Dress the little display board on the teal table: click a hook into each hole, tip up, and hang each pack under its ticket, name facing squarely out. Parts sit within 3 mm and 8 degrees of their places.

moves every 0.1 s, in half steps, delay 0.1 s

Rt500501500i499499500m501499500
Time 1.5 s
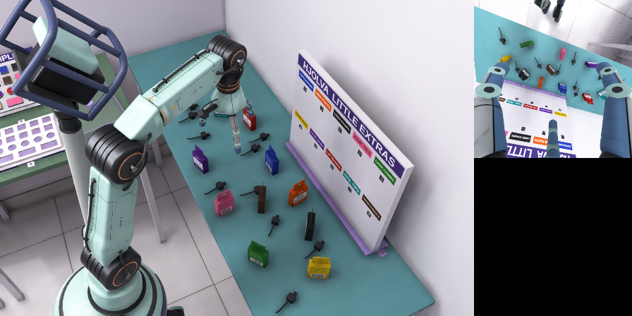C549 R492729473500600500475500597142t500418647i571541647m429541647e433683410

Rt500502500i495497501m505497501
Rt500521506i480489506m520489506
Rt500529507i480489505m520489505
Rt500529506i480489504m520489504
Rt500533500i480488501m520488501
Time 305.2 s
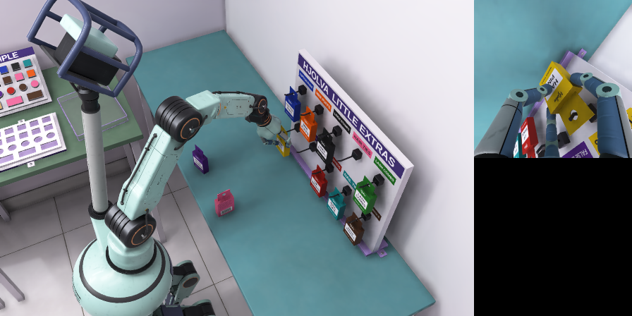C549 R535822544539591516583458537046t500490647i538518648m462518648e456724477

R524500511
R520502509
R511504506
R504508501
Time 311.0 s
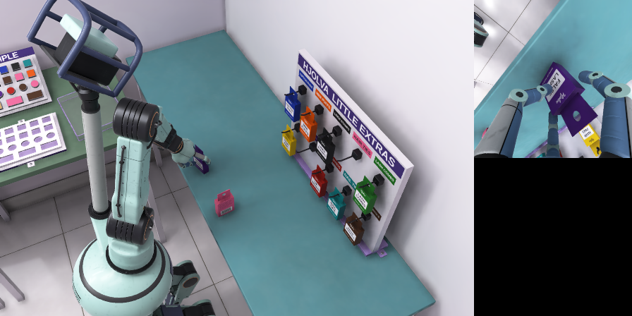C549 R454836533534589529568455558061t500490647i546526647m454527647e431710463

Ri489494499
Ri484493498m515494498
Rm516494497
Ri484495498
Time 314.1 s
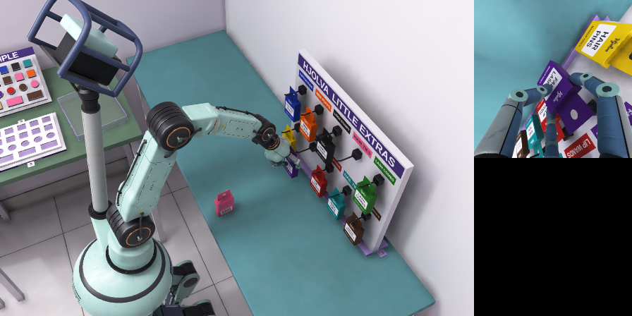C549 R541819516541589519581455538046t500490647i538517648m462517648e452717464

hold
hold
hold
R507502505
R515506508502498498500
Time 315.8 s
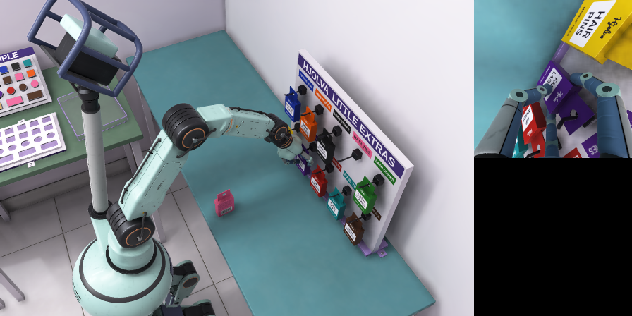C549 R552823521543588520579453539046t500490647i538518648m462517648e461724469

R498502498
R496502499
hold
hold
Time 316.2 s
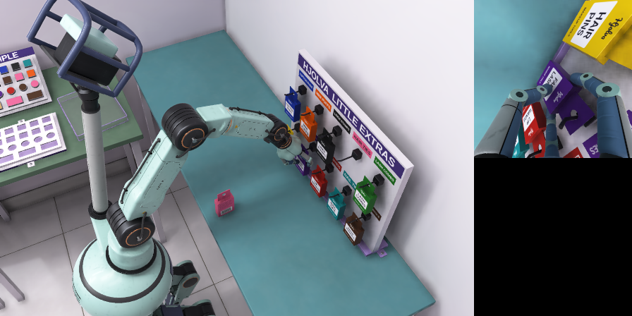C549 R552823521543588520579453538046t500490647i538518648m462517648e461723469

hold
Ri514508500m486508500
Ri519510499m482511499
Ri520510499m481511499
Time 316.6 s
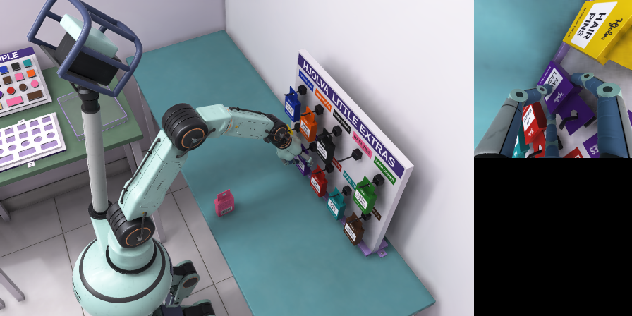C549 R552823521543588520579453538053t500490647i542521648m457521648e461723469

Ri508505498m492506498
Ri496501499m503501499
Ri492499499m508499499
Ri494499500
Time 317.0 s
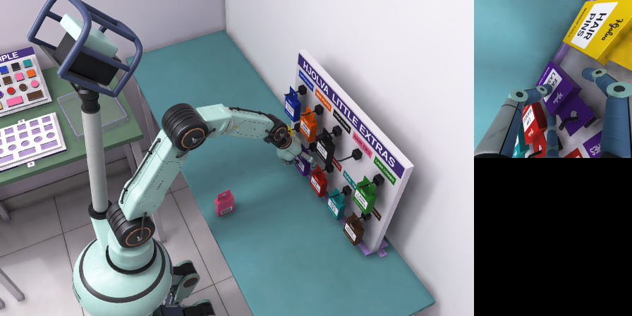C549 R552823521543588520579453539070t500490647i552528647m447528647e461724469

Rm504499500
Ri498500500
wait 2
R487498494500502500500
R474494486500504500500
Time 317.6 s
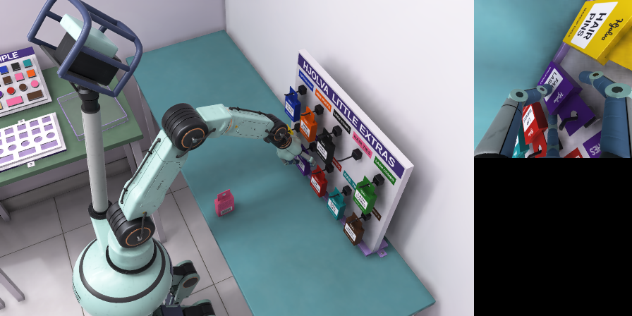C549 R552823521543588520579453539063t500490647i547527646m453527647e461723469

R461492482500510502500
R452490479500518502500
R440484475499528504500
R427476470499538504500
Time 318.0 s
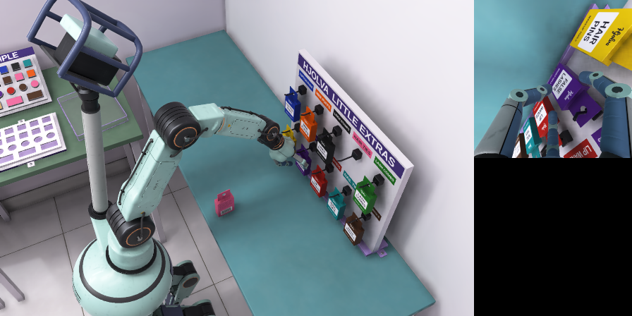C549 R546822518543588518582453534063t500490647i547527646m453527647e455719466

R412470466499550506500
R401466462499558506500
R395468457499564506500
R390474456499568508500
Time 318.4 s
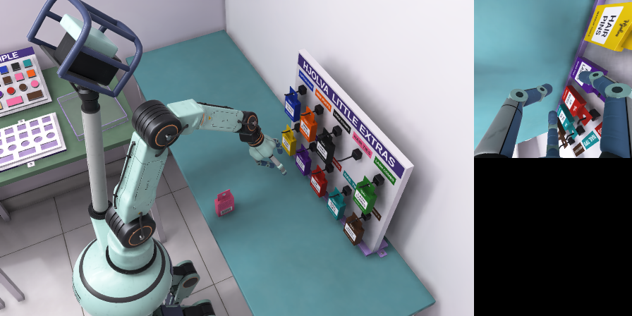C549 R526815510544590502590456502063t500490647i547527646m453527647e442712460

R386484456499568508500
R388494456501568508500
R393506457503568508500
R399516460503568508500
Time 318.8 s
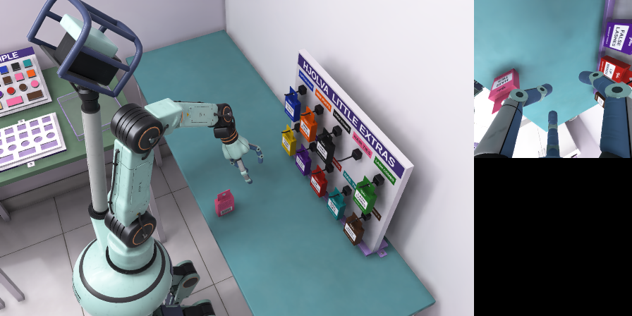C549 R502811500536592482581460458063t500490647i547527646m453527647e432708453

R414522466503564508500
R434524475503556508500
R461522485503542506500
R483518494501526504500
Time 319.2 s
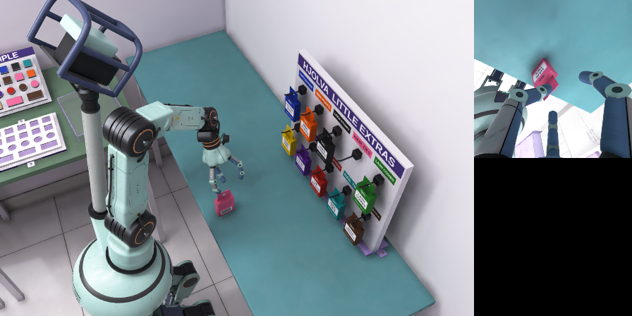C549 R483815492522593472555464424063t500490647i547527646m453527647e429707450

R494510499500512502500
R498504500500504502500
hold
hold
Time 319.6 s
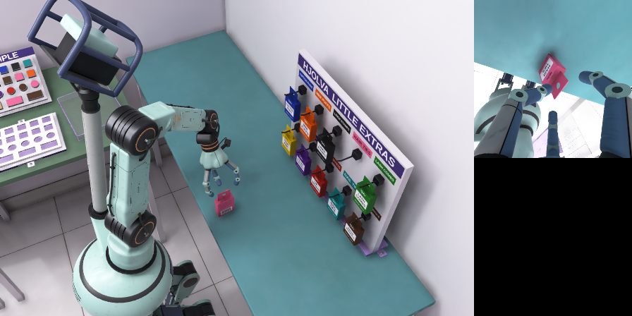C549 R480818491517594470546466418063t500490647i547527646m453527647e430708451

hold
R500512500
R500524498
R502534498
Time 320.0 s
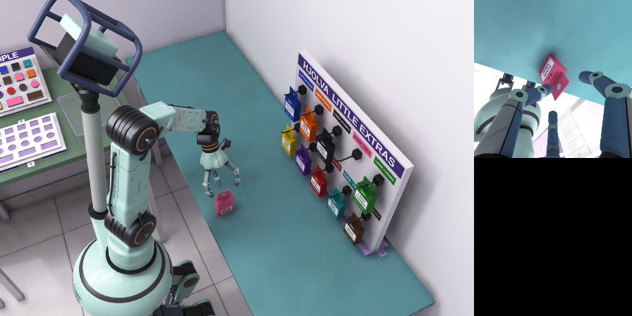C549 R480820491516594470546466418063t500490647i547527646m453527647e431708452

R502540498
R500540500
R500538500
R500536500
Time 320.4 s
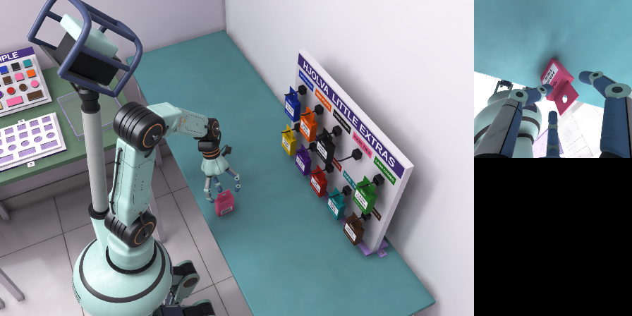C549 R481827491516594470546466418063t500490647i547527646m453527647e434709456

R500534500
R500526500
R500516500
R498508500
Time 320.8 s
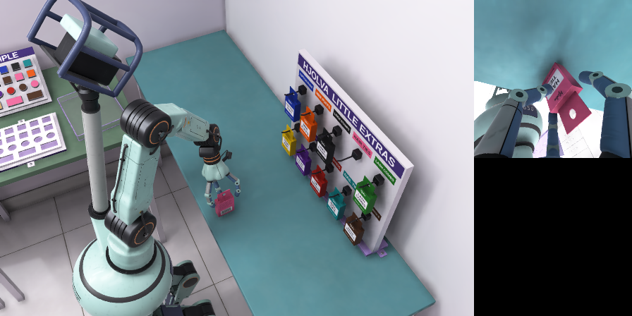C549 R481834491516594470546466418063t500490647i547527646m453527647e437711460

hold
R500500500
hold
Ri492495500m508495500
Ri485491500m516491500
Ri485492500
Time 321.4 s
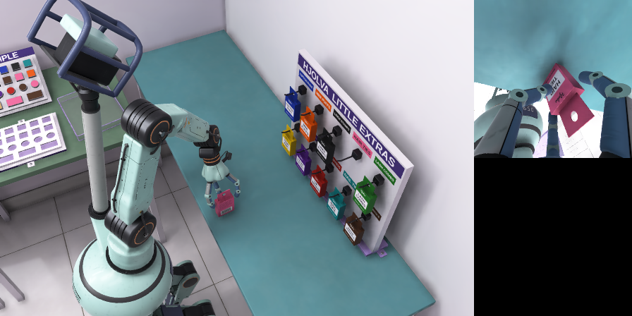C549 R481835491517594470546466418061t500490647i546526646m454526647e438711461

Ri490494500
Ri485493499m515493498
Ri485494499m516494498
Ri485495499
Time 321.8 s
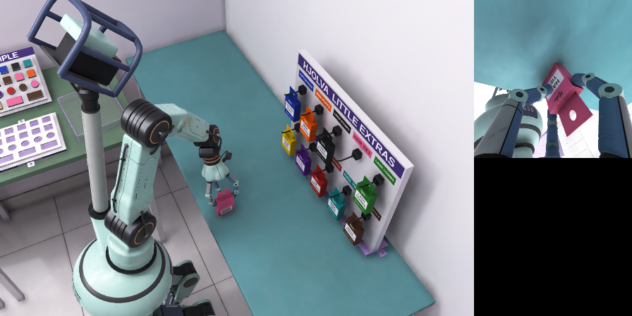C549 R481835491517594470546466418048t500490647i538520647m462520647e438711461

Ri486497498
Rm515497498
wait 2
R502494500
R506484499500498500500
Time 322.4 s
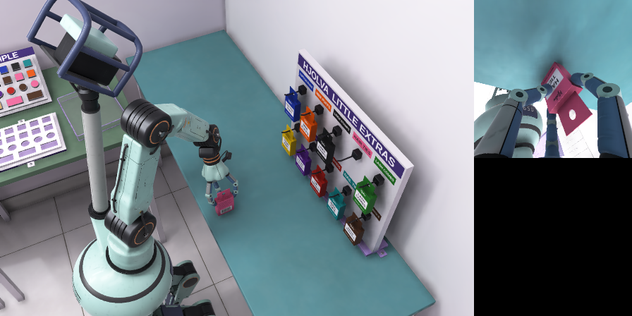C549 R481835491517594470546466418047t500490647i538519648m462518648e438711461

R519472493500490500500
R537458489500482500500
R558444481500472500500
R575434475500464500500
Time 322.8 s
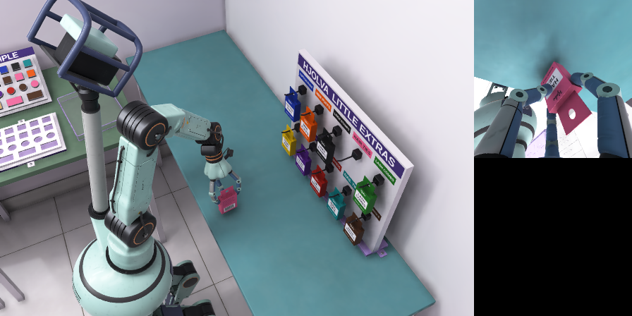C549 R485829490519594471552466421046t500490647i538518648m462518648e435709457

R587428471500460500500
R591426470500458500500
R593426470500458498500
R591426470500458498500
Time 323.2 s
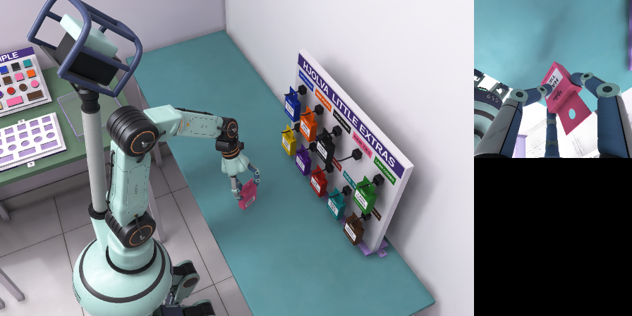C549 R503814484525594478572467439046t500490647i538518648m462518648e430707450

R593428470498456498500
R595430470498456498500
R595430470500456498500
R596430468500454498500
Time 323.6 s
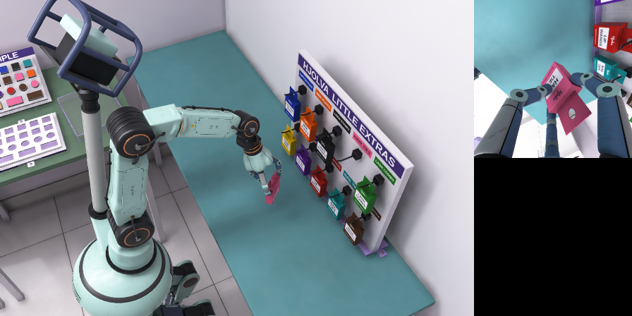C549 R523798477531594487587467464046t500490647i538518648m462518648e430707450

R594434468500454498500
R597436470498452498500
R597436470498448498500
R595438472500446498500
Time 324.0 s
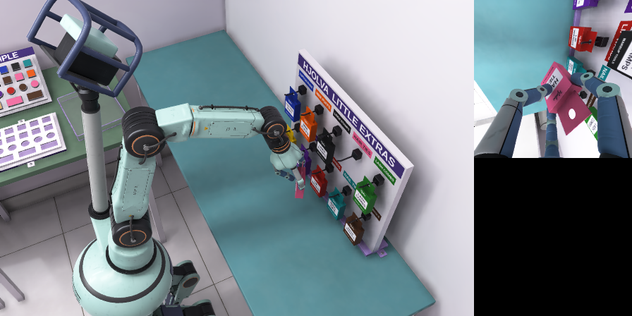C549 R544783471533594499594467496046t500490647i538518648m462518648e439710451

R580450478500448498500
R560464485500452498500
R538480494500464498500
R522492501500478498500
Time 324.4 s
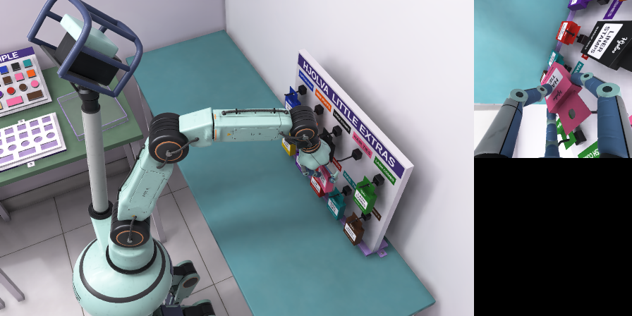C549 R560773466532594510590467527046t500490647i538518648m462518648e454715451

R511498504500490498500
hold
R500500500
R500500500500500500500
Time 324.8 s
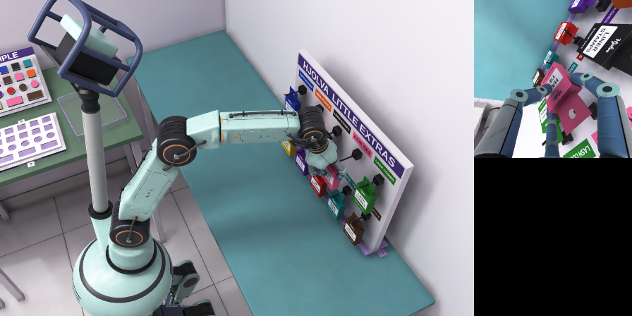C549 R564771466531594514585466540046t500490647i538518648m462518648e457717450

R500500500
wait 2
R506504501
R515506504500498502500
R521510507
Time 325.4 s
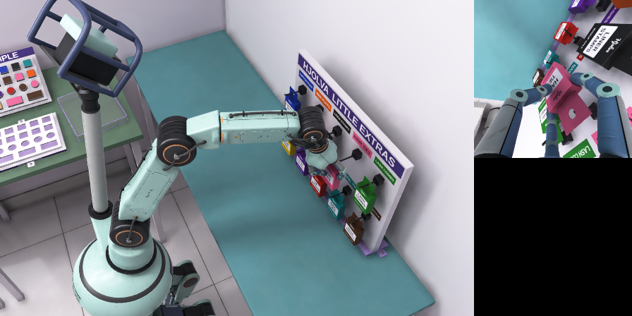C549 R564771466531594514585466540046t500490647i538518648m462518648e458718450

R524510509
R522510511
R522506511
R524506511
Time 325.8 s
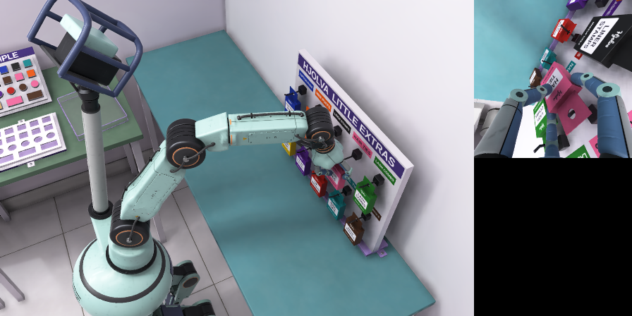C549 R569773468530594515585467541046t500490647i538518648m462518648e463721451

R524502509
R522502509
R517502508
R511504504
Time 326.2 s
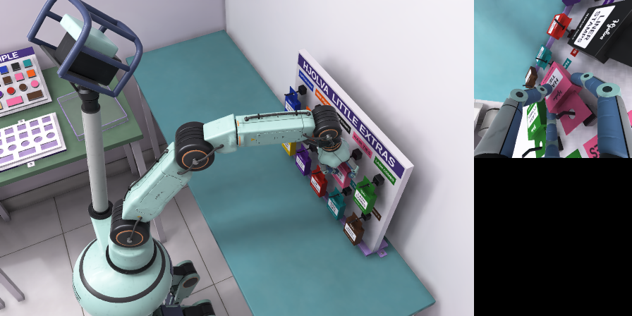C549 R574774470530594515585467541046t500490647i538518648m462518648e469725452

R504506501
hold
hold
R498502500
